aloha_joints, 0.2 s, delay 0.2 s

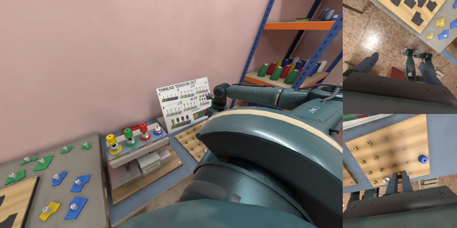R joints 85 117 -99 106 89 -77 9, 206 -588 901, -1 1 -100, -35 -94 -1, 13. L joints -6 114 25 123 120 -91 40, 323 329 1112, 0 0 -100, 0 -100 0, 110. Torso joints 398. Base. Head -51 37. Camera 84 -68 1340, 50 -62 -60, -78 -63 0
[-0.105, 1.989, 0.435, 2.148, 2.089, -1.590, 0.698, 1.00, 1.487, 2.049, -1.733, 1.852, 1.550, -1.340, 0.155, 0.12, 0.398, 0.000, 0.000, 0.000, -0.890, 0.647]

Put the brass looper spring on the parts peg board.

[-0.105, 1.988, 0.435, 2.149, 2.088, -1.590, 0.699, 1.00, 1.474, 2.003, -1.921, 1.710, 1.553, -1.137, 0.055, 0.08, 0.398, 0.000, 0.000, 0.000, -0.888, 0.647]
